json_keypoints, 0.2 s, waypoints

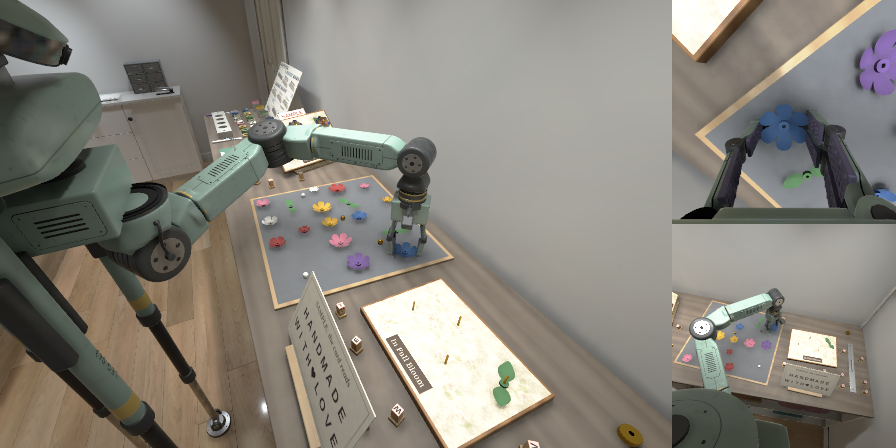R 776 -64 889, 0 0 -100, -77 64 0, 55. Base. Camera 397 -567 1406, 29 76 -58, 92 -38 -4
{"arm": {"points": [776.3, -64.3, 1008.6, 804.9, -88.5, 888.5, 746.9, -40.3, 888.7]}, "base": [0.0, 0.0, 0.000]}

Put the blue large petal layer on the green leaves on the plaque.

{"arm": {"points": [776.3, -64.3, 1021.9, 804.9, -88.5, 901.8, 747.0, -40.3, 901.9]}, "base": [-0.1, 0.1, 0.000]}
